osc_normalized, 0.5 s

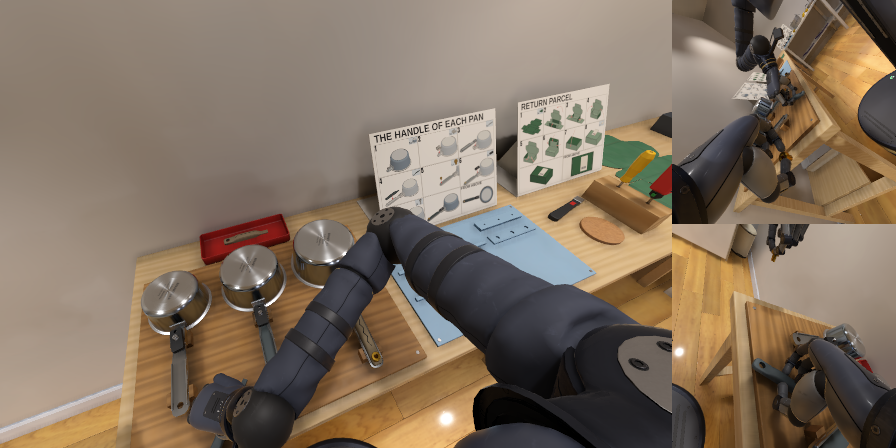R 288 109 801, 7 -2 -100, 62 78 2, 4, tips 18 33 107, 19 59 108, 6 43 64, -10 41 57, -22 41 52. L 299 367 857, 30 -30 -91, 1 95 -31, 5, tips 18 -32 107, 18 -59 108, 7 -45 63, -10 -42 56, -22 -42 50. Base. Head -23 46. Camera 124 -31 1401, 64 -27 -72, -39 -92 0

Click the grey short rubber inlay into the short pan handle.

[0.021, 0.020, 0.216, 0.003, 0.007, 0.049, 1.00, 0.000, 0.000, 0.000, 0.000, 0.000, 0.000, 0.000, 0.000, 0.000, 0.002, 0.015, -0.009, 0.000, 0.000, 0.000, 0.000, 0.000, 0.000, 0.000, 0.000, 0.000, 1.00, 0.000, 0.000, 0.000, 0.000, 0.000, 0.000, 0.000, 0.000, 0.000, 0.000, 0.000, 0.000, 0.000, 0.000, 0.000, 0.000, 0.000, 0.000, 0.000, 0.000]
